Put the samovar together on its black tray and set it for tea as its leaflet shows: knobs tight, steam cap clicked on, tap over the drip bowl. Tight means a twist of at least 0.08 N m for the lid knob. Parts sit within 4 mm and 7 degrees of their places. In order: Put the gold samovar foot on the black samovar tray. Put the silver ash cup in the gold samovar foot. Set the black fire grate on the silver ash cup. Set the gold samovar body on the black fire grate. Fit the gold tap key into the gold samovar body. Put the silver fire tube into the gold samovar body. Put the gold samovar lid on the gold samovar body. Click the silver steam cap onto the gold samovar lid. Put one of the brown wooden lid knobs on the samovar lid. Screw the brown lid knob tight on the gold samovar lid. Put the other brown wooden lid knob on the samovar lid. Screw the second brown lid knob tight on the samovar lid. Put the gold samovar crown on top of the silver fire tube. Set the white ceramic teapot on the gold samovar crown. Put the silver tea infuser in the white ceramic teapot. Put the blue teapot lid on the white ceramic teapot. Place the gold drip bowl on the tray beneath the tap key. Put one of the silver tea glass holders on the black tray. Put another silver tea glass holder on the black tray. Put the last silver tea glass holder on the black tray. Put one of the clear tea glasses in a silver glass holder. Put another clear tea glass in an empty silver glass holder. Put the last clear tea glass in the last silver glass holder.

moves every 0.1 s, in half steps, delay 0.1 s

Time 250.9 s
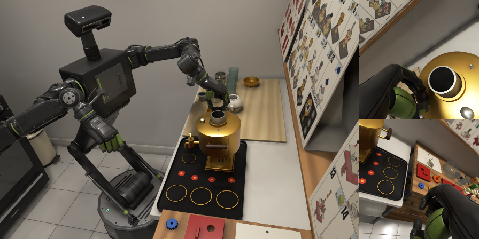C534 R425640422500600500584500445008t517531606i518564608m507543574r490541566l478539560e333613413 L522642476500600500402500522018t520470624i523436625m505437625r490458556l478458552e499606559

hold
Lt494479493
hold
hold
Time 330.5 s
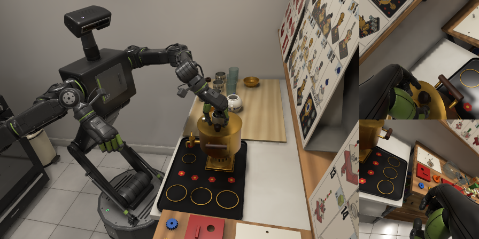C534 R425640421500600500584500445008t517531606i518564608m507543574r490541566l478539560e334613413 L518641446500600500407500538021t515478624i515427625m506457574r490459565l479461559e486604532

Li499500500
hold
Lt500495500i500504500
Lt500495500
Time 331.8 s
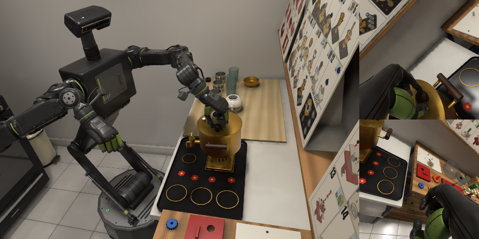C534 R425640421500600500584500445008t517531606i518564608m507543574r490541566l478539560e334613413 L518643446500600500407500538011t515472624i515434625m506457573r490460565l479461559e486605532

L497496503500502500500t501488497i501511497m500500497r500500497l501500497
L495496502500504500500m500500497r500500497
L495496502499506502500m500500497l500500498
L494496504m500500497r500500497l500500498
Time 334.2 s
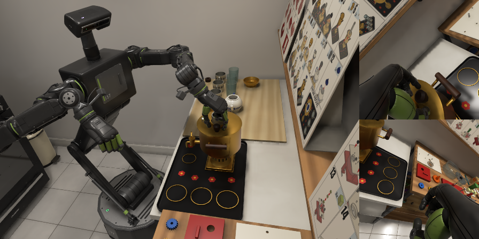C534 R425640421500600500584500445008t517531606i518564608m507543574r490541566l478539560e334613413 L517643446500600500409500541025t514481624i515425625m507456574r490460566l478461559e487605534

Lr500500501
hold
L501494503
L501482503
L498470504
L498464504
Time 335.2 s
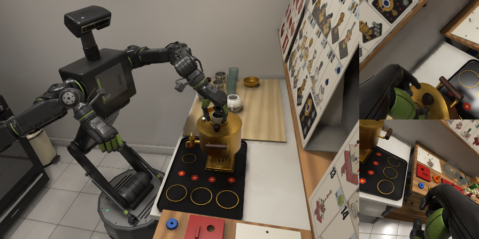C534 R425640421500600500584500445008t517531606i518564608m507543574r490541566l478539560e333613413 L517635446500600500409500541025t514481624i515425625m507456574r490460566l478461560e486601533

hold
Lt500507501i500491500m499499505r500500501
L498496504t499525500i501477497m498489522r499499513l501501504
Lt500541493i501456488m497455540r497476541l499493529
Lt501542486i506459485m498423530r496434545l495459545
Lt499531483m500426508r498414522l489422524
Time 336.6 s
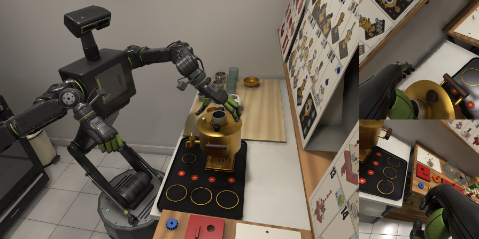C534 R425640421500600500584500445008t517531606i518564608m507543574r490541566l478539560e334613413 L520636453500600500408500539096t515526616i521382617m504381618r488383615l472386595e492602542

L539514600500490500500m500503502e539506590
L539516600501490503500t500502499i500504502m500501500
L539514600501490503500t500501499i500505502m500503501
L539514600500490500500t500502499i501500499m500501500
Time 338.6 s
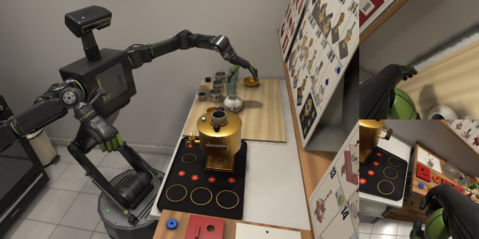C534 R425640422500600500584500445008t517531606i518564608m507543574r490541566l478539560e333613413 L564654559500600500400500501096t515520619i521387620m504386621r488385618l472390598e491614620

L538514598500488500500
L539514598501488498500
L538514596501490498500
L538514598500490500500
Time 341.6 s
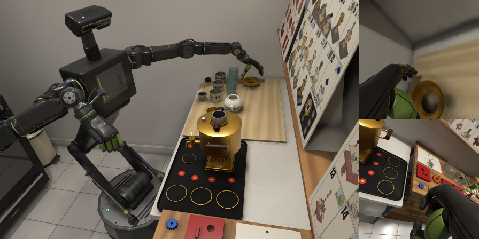C534 R425640422500600500584500445008t517531606i518564608m507543574r490541566l478539560e333613413 L591688626500600500404500473096t515520619i521387620m504386621r488385618l472390598e493627614

L496534498
L498516499501498498500
hold
hold
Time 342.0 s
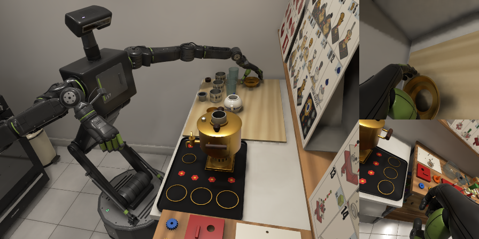C534 R425640422500600500584500445008t517531606i518564608m507543574r490541566l478539560e333613413 L591693626500600500404500472096t515520619i521387620m504386621r488385618l472390598e494630613

Lt500495503i500504503m500505503r500507503l500509506
hold
Li500507504m500505503r500506503
Lt500496502i500508503m500505502r500504502l500504502
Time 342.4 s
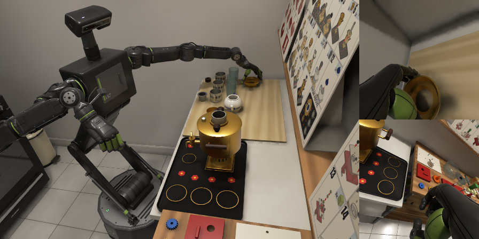C534 R425640422500600500584500445008t517531606i518564608m507543574r490541566l478539560e333613413 L591693626500600500404500472096t515516621i521391623m504391624r488392621l472398604e493630613

Lt500497502i500507503m500505502r500504501l500504502
Lt500497502i500504501m500505501r500505500
Lt500495502m500505501r500505500l500498499
Lt500499500i500499499m500505500r499505500l500499499
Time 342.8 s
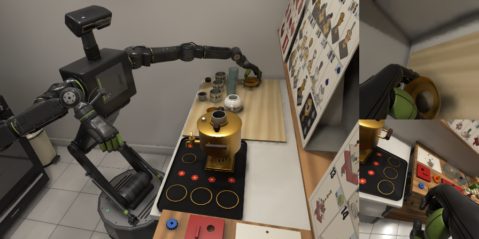C534 R425640422500600500584500445008t517531606i518564608m507543574r490541566l478539560e333613413 L592692626500600500404501472096t515513623i521399626m504397625r488398622l472401605e494629613

Lm500505500r499505500l500501501
Lr500505500l500498499
Lm500505500r500505500
L496498500m500505500r500505500
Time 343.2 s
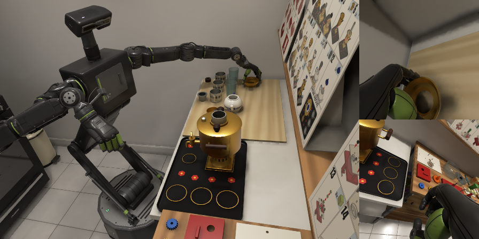C534 R425640422500600500584500445008t517531606i518564608m507543574r490541566l478539560e333613413 L592692626501600500404501472096t515513622i521399626m504402625r487404622l472399604e493629613

Lm500505500r500505500
Lt500487503i500500501m499500500r500499500l500505503
Lt500476504i500505501m500502500r500497500
Lt500467504i500510502m500505500
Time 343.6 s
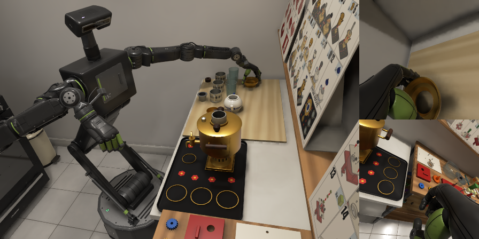C534 R425640422500600500584500445008t517531606i518564608m507543574r490541566l478539560e333613413 L591693626500600500404500472094t515509624i521399626m504402625r487404621l472402606e493629613

Lt500470503i499513503m500510500r501506501
Li499514503m500513500l501501501
Li499516503
hold
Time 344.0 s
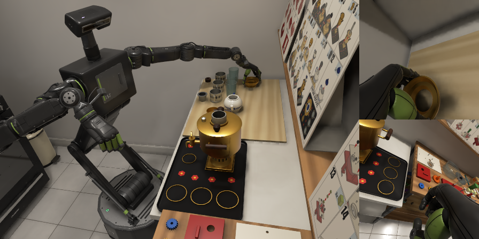C534 R425640422500600500584500445008t517531606i518564608m507543574r490541566l478539560e333613413 L591692626500600500404500472092t516507624i521399626m504402625r487405622l473405607e493629613

Lt499471502i499514503m501512500
L499496497
L498482490500502500500
L495468478
L489456451500504500500
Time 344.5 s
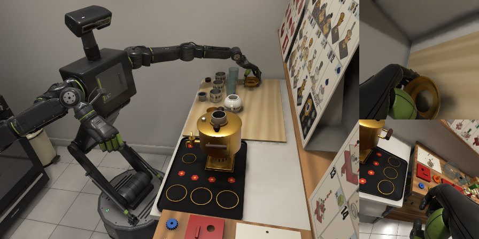C534 R425640422500600500584500445008t517531606i518564608m507543574r490541566l478539560e333613413 L591692625500600500404500473092t515508624i521399626m504402626r487405622l473406607e493629614

L482454422500506500500
L481454404500508500500e491470520
L480456402500508500500
L480458402500508500500
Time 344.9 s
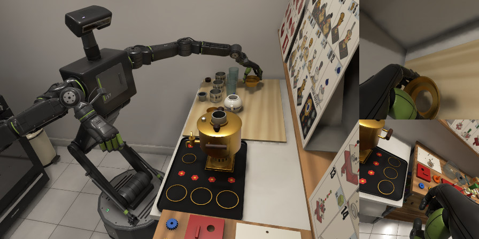C534 R425640422500600500584500445008t517531606i518564608m507543574r490541566l478539560e334613413 L588682608500600500403500478092t515508624i521399626m504402626r487405622l473406607e490622620

L482458402500508500500
L481458400500508500500
L480456402500508500500t498471502i499515503r501505500
L480458402499508502500
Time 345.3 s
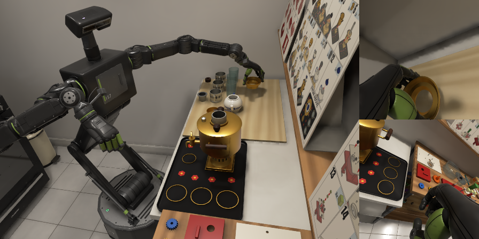C534 R425640422500600500584500445008t517531606i518564608m507543574r490541566l478539560e334613413 L585674587501600501401501483092t515508624i521399626m504402626r487405622l473406607e492620617

L481458400499508502500
L481458400500508500500e519482462
L480458402500508500500e519480458
L481458404500508500500e518484454
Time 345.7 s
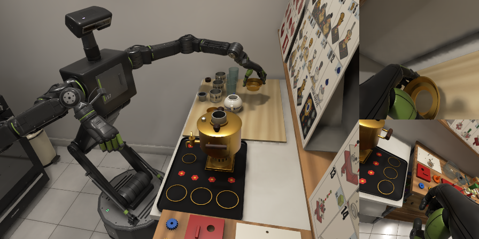C534 R425640422500600500584500445008t517531606i518564608m507543574r490541566l478539560e333613413 L581665565500600500401500489092t514508624i522400626m504403626r487405622l473406607e496616609

L480460402500510500500e518484449
L480458402500510500500
L478456403500508500500
L472458405500508500500
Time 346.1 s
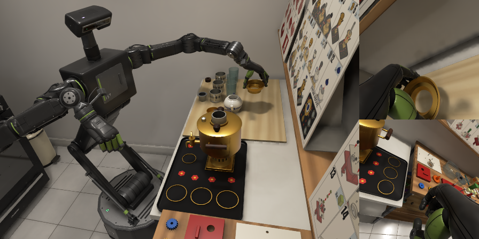C534 R425640422500600500584500445008t517531606i518564608m507543574r490541566l478539560e333613413 L577657544500600500400500495092t514508624i522400626m504403626r487405622l473406607e500613598

L464456408500508500500
L458456413500508500500
L450454414498508499500e506478452
L444456418498508499500e502472455
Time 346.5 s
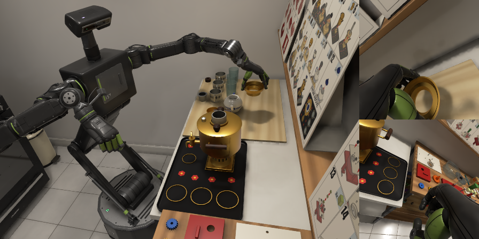C534 R425640422500600500584500445008t517531606i518564608m507543574r490541566l478539560e333613413 L571650527500600501400500501092t514508624i522400626m504403626r487405622l473406607e501611589

L441456421500508500500
L440456423502508501500
L440454423499508502500t500472503i498514503m501511500
L438458422499508502500
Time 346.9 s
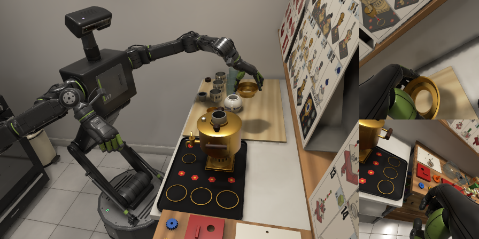C534 R425640422500600500584500445008t517531606i518564608m507543574r490541566l478539560e333613413 L557640507500600500400500507092t514508624i522400626m504403626r487405622l473406607e501604577

L439456425500508500500
L439456425500508500500e489472440
L441456426500508500500e485472441
L440456423500508500500e479468434
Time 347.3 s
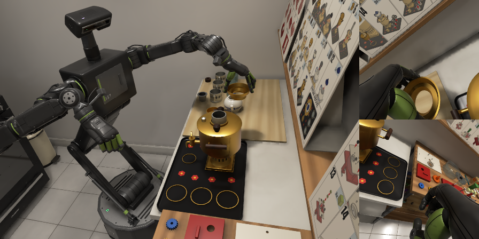C534 R425640421500600500584500445008t517531606i518564608m507543574r490541566l478539560e333612413 L544631490500600500401500513093t514509624i521400626m504403626r487406622l473406607e499599564

L439458425500508500500
L439454425500508500500
L439462425500508500500
L439482425498508499500
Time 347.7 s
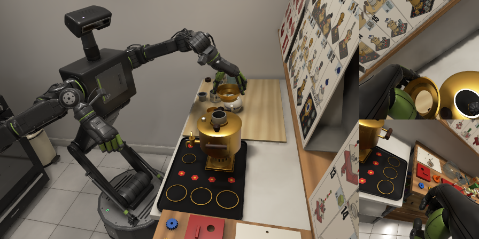C534 R425640421500600500584500445008t517531606i518564608m507543574r490541566l478539560e333613413 L531622473500600501402500519093t514509624i521400626m504403626r487406622l473406607e493593549

L444504429498508499500
L463530455500506500500
L482544481500504500500
L496532498
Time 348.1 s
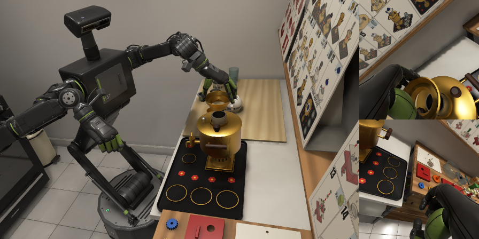C534 R425640421500600500584500445008t517531606i518564608m507543574r490541566l478539560e333613413 L521624460500600501403500523093t514509624i521400626m504403626r487406622l473406607e489595541

hold
hold
hold
Lt501471503i497514503m502510500r500505500
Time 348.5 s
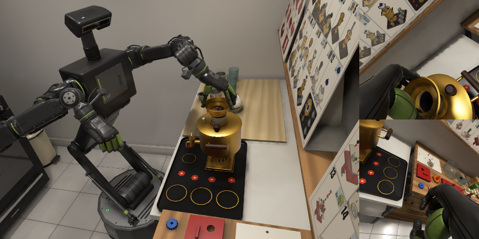C534 R425640422500600500584500445008t517531606i518564608m507543574r490541566l478539560e333613413 L521628460500600500403500524093t514509624i521400626m504403626r487406622l473406607e490597541

hold
L501498507
Le500496504
Li498513502r501503500
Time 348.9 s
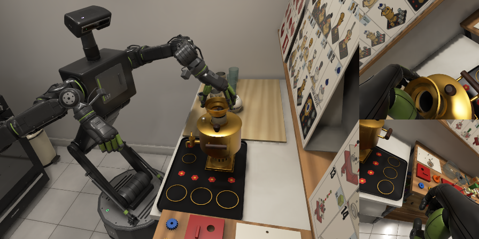C534 R425640421500600500584500445008t517531606i518564608m507543574r490541566l478539560e333613413 L521628460500600500403500524092t515509624i520401626m505404626r487406622l473406607e490597541

L500496504
hold
hold
hold
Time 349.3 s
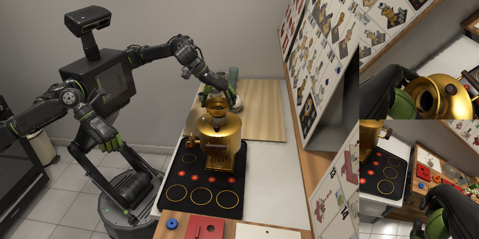C534 R425640421500600500584500445008t517531606i518564608m507543574r490541566l478539560e333613413 L521628460500600500403500524092t515509624i520401626m505403626r487406622l473406607e490596542

L501502503497500501500
L502506501496500500500
L502508501
L501508503t499472502i499512502r501504500
L499508502499500502500
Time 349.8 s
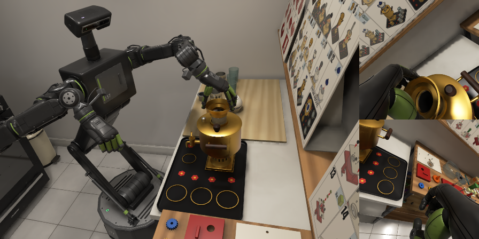C534 R425640421500600500584500445008t517531606i518564608m507543574r490541566l478539560e333613413 L522630460500600499403500524092t515509624i520401626m505403626r487406622l473406607e491598542

L498508504
L498508504
L498510504
L499510502
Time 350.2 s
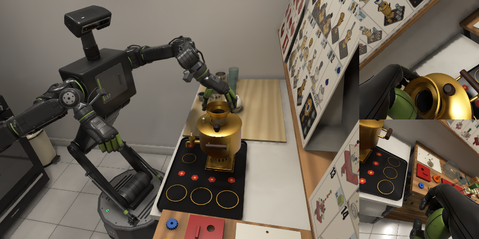C534 R425640421500600500584500445008t517531606i518564608m507543574r490541566l478539560e333613413 L522633460499600498403500524091t515508623i521401626m505403626r487406621l473406607e491599543

L499506502
hold
L498498504
hold
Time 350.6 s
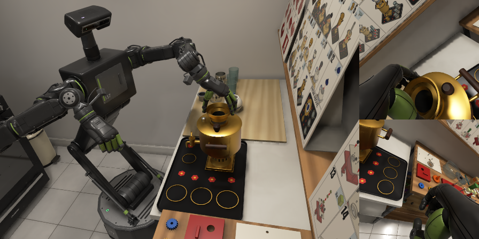C534 R425640421500600500584500445008t517531606i518564608m507543574r490541566l478539560e333613413 L522634459499600498403500524091t515508623i521401626m505403626r487406621l473406607e492600543

hold
L498494504
L498492504
hold
L497494503
L497498503
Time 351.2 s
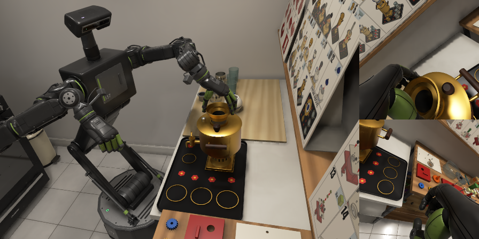C534 R425640421500600500584500445008t517531606i518564608m507543574r490541566l478539560e333613413 L521634460499600498403500524091t515508623i521401626m505403626r487406621l473406607e492600543

L497500503t498473502m500510499r501505501
L499502502
hold
hold
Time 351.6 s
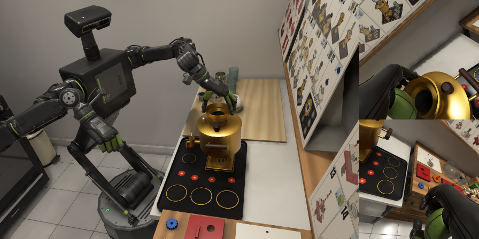C534 R425640421500600500584500445008t517531606i518564608m507543574r490541566l478539560e333613413 L521634459499600498403500524091t514508623i521401626m504403625r487405622l473406607e492600543

L498496504
L498498504t499480502i499510502m501508500r501504500
Lt500493501i500503501m500503500r500501500l500499500
Lt500501500i500499500m500499500r500499500
Lt500503500i500498499m500497500r500497500l500497499
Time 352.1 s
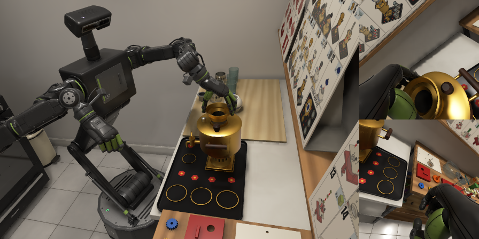C534 R425640421500600500584500445008t517531606i518564608m507543574r490541566l478539560e333613413 L521635459499600498403500524093t514509623i521399626m504402625r487405622l473405607e492600543

Lt500504500i500497499m500495500r500495500l500496498
Lt501507497i500490495m500488498r500488498l500490495
Li500487493m500491498r500488498
Lt501502499i500488493
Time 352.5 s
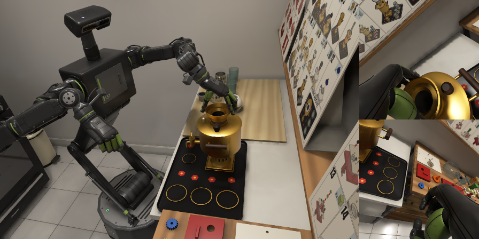C534 R425640421500600500584500445008t517531606i518564608m507543574r490541566l478539560e333613413 L521634459499600498403500524096t515516621i521394624m504393624r487396621l473399604e492600543

Li500499499l499496498
Li500503502r501499500l499496497
Lt500498500i500505503l499497498
Lt500499500l500499499
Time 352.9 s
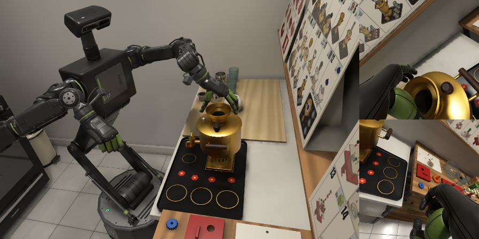C534 R425640421500600500584500445008t517531606i518564608m507543574r490541566l478539560e333613413 L521635459499600498403500524096t515516621i521388621m504391623r487390620l472394601e492600543

hold
hold
L498478504
L501464512
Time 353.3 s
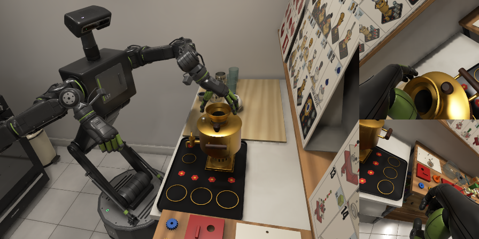C534 R425640421500600500584500445008t517531606i518564608m507543574r490541566l478539560e333613413 L521634459499600498403499524096t515515621i521391622m504391623r488390620l472393600e491600542

L511478540e512486536
L519506574t500506497i500494496m500493496r500494496l500494496
L527524593t497508495i500492495m500492495r500492495l500492494
L529532598t497507496
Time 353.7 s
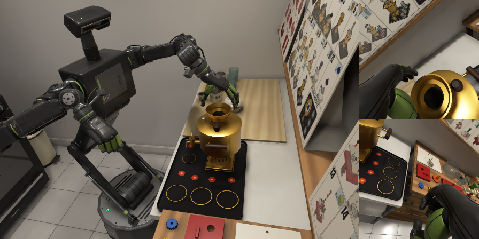C534 R425640421500600500584500445008t517531606i518564608m507543574r490541566l478539560e334613413 L524632469500600498403500524096t515518620i521388620m504387621r488387618l472389598e497600555

L526536595t500503498l500498498
L525534592e518520587
L525536592e511518593
L525534592
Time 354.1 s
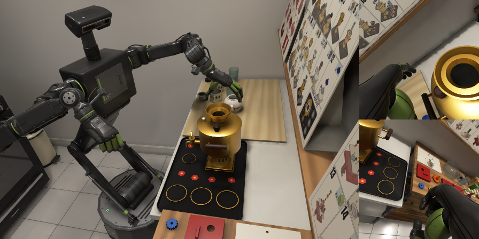C534 R425640421500600500584500445008t517531606i518564608m507543574r490541566l478539560e333613414 L530640489500600498403500524096t514523617i521383617m504383619r488382615l473388597e501605575

L526536595
L528534595
L527534593
L525536592
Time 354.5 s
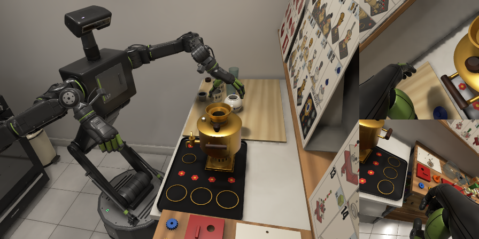C534 R425640422500600500584500445008t517531606i518564608m507543574r490541566l478539560e333613413 L536648509499600498403500524096t515523617i521383617m504383618r488382615l473388597e500610594

L526536595503500499500e478516584
L526536595e475512576
L527534593
L525536592
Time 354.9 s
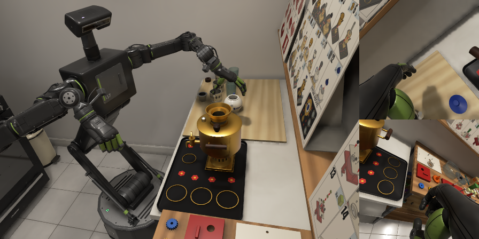C534 R425640422500600500584500445008t517531606i518564608m507543574r490541566l478539560e333613413 L542656529500600499403500524096t515523617i521383617m504383618r488382615l473388597e495614612

L525534592
L526534590
L526536590
L523538587
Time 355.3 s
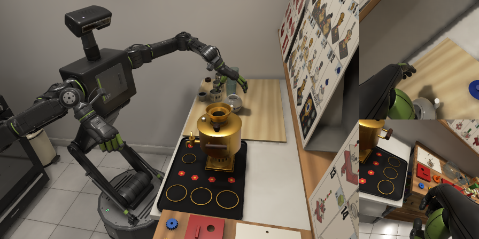C534 R425640422500600500584500445008t517531606i518564608m507543574r490541566l478539560e333613413 L548664549500600499403500524096t515523617i521383617m504383618r488382615l473388597e487617625

L516540566
L510536542
L503522517
L500506504
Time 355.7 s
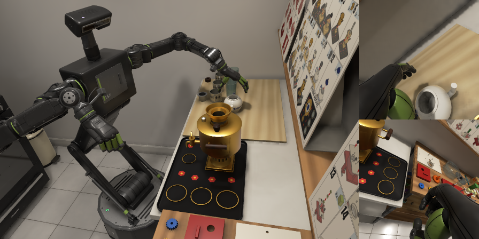C534 R425640422500600500584500445008t517531606i518564608m507543574r490541566l478539560e333613413 L551672561500600499403500524096t515523617i521383617m504383618r488382615l473388597e484619630

hold
hold
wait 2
L499496497
L497496497
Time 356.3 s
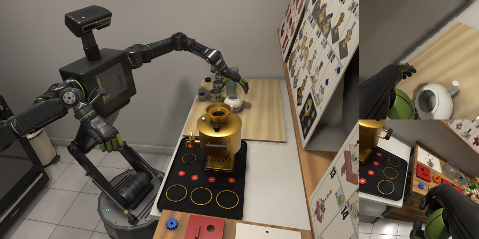C534 R425640422500600500584500445008t517531606i518564608m507543574r490541566l478539560e333613413 L552673561500600500403500524096t515523617i521383617m504383618r488382615l473388597e483619630

hold
hold
hold
L499522502500502500500
L501548503
